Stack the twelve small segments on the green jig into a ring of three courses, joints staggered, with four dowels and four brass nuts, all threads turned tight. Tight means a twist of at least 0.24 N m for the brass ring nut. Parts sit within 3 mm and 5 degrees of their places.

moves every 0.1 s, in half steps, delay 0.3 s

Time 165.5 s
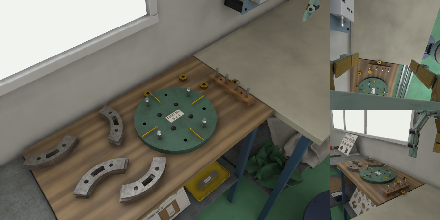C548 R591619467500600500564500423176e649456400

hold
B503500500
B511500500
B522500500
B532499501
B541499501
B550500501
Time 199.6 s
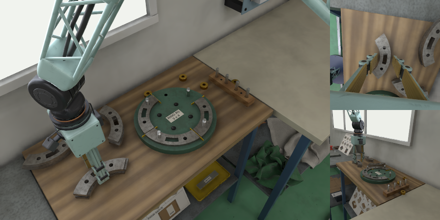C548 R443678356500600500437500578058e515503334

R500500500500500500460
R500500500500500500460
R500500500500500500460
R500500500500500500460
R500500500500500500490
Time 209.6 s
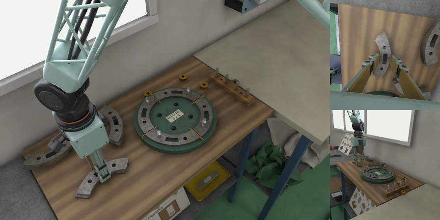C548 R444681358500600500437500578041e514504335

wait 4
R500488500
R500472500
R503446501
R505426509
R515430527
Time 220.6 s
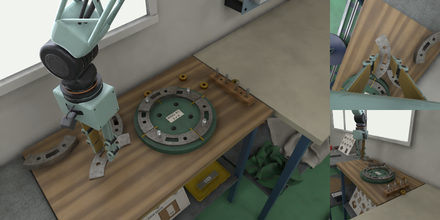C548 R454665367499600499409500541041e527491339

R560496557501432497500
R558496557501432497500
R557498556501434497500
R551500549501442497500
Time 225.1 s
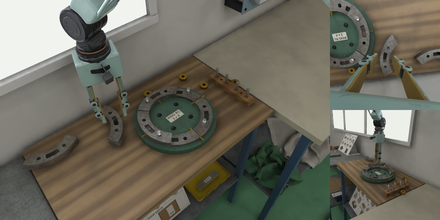C548 R450672405502600499407501462058e523507362

hold
hold
R501508502
R503516501
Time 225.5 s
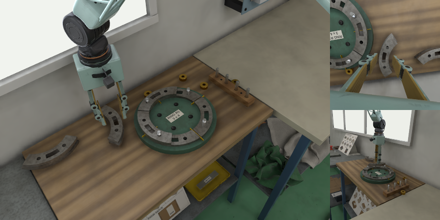C548 R450674405500600500407500462058e523507362

R503520501
R503518501
R501514502
R501508502
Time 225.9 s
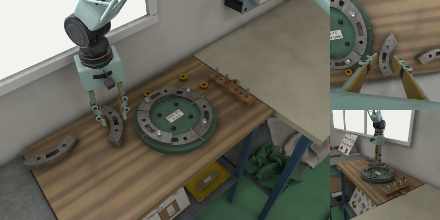C548 R450676405500600500407500462058e523509363

R500502500502498499500
hold
R500500500500500500500
hold
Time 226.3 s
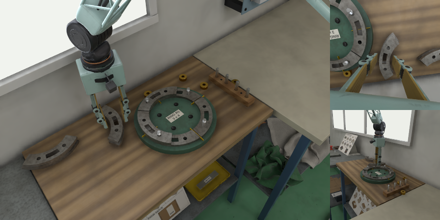C548 R450678406500600500407500462058e522510363

R500500500
R499500498500500500460
R500500500500500500460
R500500500500500500460
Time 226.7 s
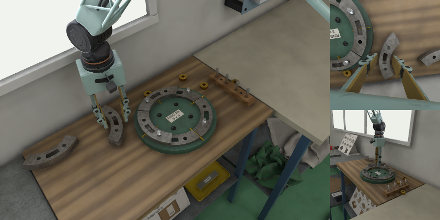C548 R450678406500600500408500462058e522510363

hold
R500500500500500500460
R500500500500500500490
R500500500500500500490
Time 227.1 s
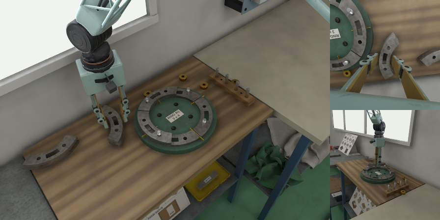C548 R450678406500600500408500462042e522510363

R500500500500500500490
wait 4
R500488500
R500470500
R504442501
R514424504500498500500
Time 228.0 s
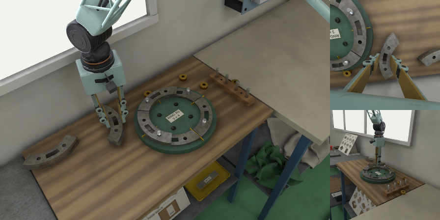C548 R450678406500600500408500462041e522510363

R540436513500496500500
R565458522499492498500
R593480530497490499500
R611490533497488499500
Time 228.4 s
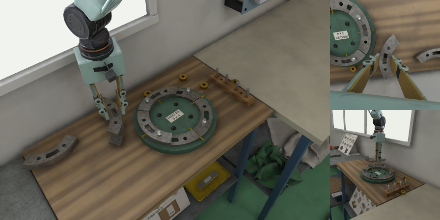C548 R454665407500600501408500460041e529500361

R620496536499486498500
R620498536499486496500
R622498535499488496500
R621498538501488496500
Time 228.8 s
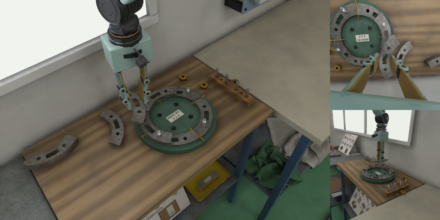C548 R477663414498600500412498452041e542491366

R621496538501486496500
R616496535501486496500
R604500531498488494500
R581504525499492496500
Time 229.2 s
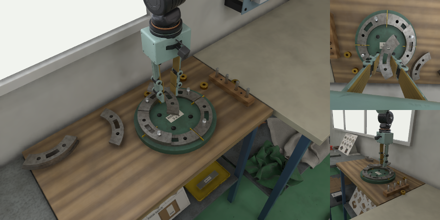C548 R503663422498600500418498443041e556484372

R553512517501494496500
R532516509501496496500
R514516504
R505510503
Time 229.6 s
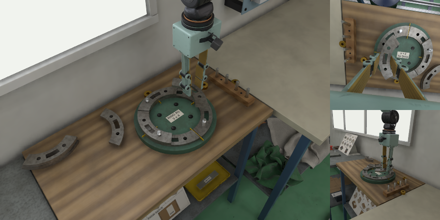C548 R521664427498600500422498437041e566481378

R498502501
R498498501
hold
hold
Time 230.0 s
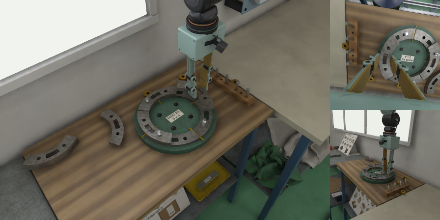C548 R523667428500600500422500437041e565483380

hold
R500504500
R502510499
R501518502
R500524500
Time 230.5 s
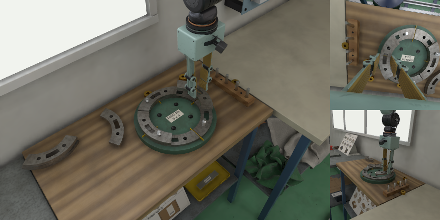C548 R523668428500600500422500437041e565483380

R500526500
R500522500
R502512499
R500508500
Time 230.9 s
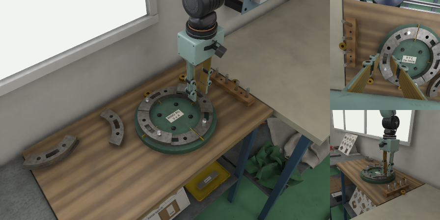C548 R523673428500600500422500437041e562487382

hold
hold
hold
R499500498500500500517
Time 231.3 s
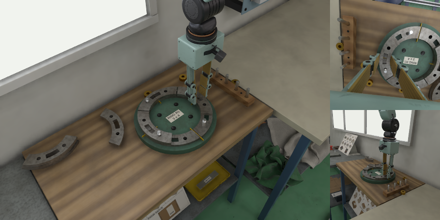C548 R523675428500600500422500437041e562488384

hold
hold
hold
hold
R502488499
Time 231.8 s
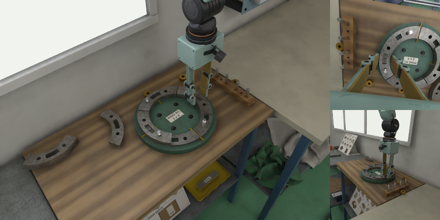C548 R523675428500600500422500437058e561488383

R500474500
R491456497
R475452493500502500500
R445464484499506498500
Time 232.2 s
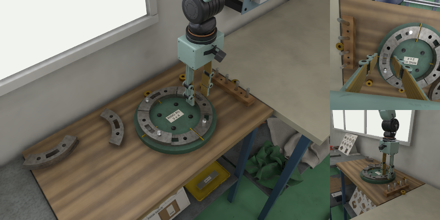C548 R523674428500600500422500437058e563486382

R417486476499510498500
R394498468499512498500
R384500465500512500500
R380502464501512502500
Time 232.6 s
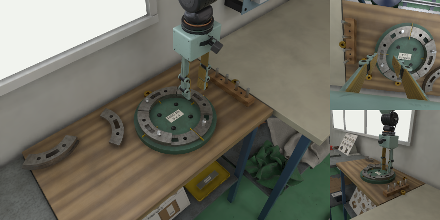C548 R515665425500600500420500440058e559484376

R380502464499514504500
R379500462499514504500
R378502465499514504500
R380502464499514504500
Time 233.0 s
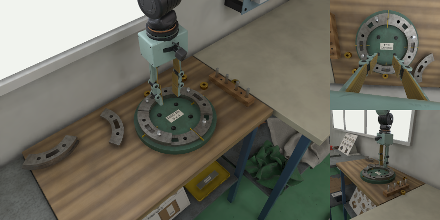C548 R490665418502600500415502448058e545490369

R384504465499512504500
R403516470499510504500
R426528479499508504500
R457536488
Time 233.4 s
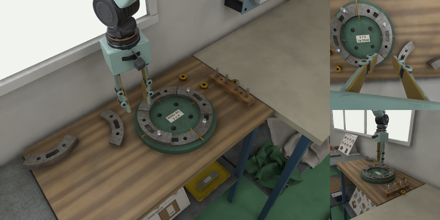C548 R464665410502600500410502457058e531499363

R479534494500502506500
R494524500
R500512500
R501506502
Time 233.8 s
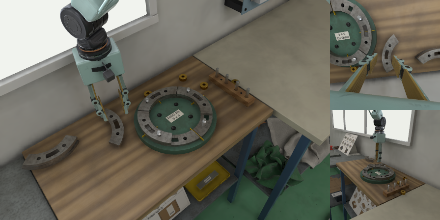C548 R450671406502600499408502462058e524507362

hold
hold
hold
hold
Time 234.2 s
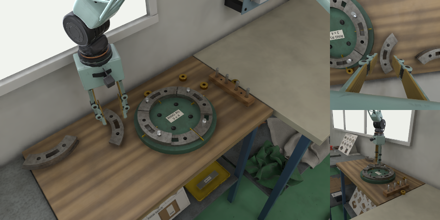C548 R450674406500600500407500462058e524507362

hold
hold
R502500499
hold
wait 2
